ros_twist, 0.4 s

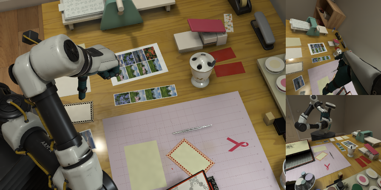R 261 -362 317, -3 4 -100, 100 -6 -3, 72, tips 15 -12 123, 15 106 124, 6 43 74, -10 40 66, -21 39 60. Camera -113 -788 1055, 44 34 -83, 55 -84 -6

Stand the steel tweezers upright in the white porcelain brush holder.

twist: {linear: {x: 0.042, y: -0.022, z: -0.023}, angular: {x: 0.27, y: 0.26, z: -0.57}}
gripper: {position: 0.071}
thumb: {thumb_x: 0.000, thumb_y: 0.000, thumb_z: 0.000}
index: {index_x: 0.000, index_y: 0.000, index_z: 0.000}
middle: {middle_x: 0.000, middle_y: 0.000, middle_z: 0.000}
ring: {ring_x: 0.000, ring_y: 0.000, ring_z: 0.000}
little: {little_x: 0.000, little_y: 0.000, little_z: 0.000}
